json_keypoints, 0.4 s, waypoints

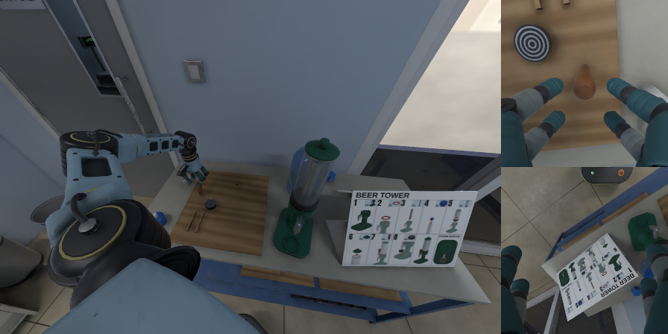R 364 -190 613, 0 0 -100, 0 100 0, 112, tips 19 -66 131, 19 66 131, -19 66 131, -19 -66 131. L 355 609 124, -1 -1 -100, -40 91 0, 39, tips 19 28 131, 19 -27 131, -19 -27 131, -19 28 131. Base. Head 41 42. Camera 115 57 707, 55 49 -68, 66 -75 0
{"right": {"points": [364.4, -189.9, 733.4, 364.2, -255.7, 613.4, 364.1, -124.0, 613.4], "thumb": [18.6, -65.8, 131.2], "index": [18.6, 65.7, 131.2], "middle": [-18.6, 65.7, 131.2], "ring": [-18.6, -65.7, 131.2]}, "left": {"points": [355.4, 610.1, 243.7, 342.7, 636.2, 123.5, 366.6, 582.1, 123.8], "thumb": [18.8, 28.1, 131.4], "index": [18.6, -27.3, 131.1], "middle": [-18.6, -27.5, 131.1], "ring": [-18.6, 27.9, 131.3]}, "base": [0.0, 0.0, 0.000], "head": [0.723, 0.740]}

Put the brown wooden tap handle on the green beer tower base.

{"right": {"points": [364.5, -189.9, 733.3, 364.2, -255.6, 613.3, 364.2, -123.9, 613.4]}, "left": {"points": [354.6, 608.8, 224.7, 346.3, 627.1, 104.6, 362.7, 589.8, 104.7], "thumb": [18.8, 21.1, 129.4], "index": [18.6, -18.3, 129.1], "middle": [-18.6, -18.5, 129.1], "ring": [-18.6, 17.9, 129.3]}, "base": [-0.1, 0.1, 0.000], "head": [0.721, 0.740]}
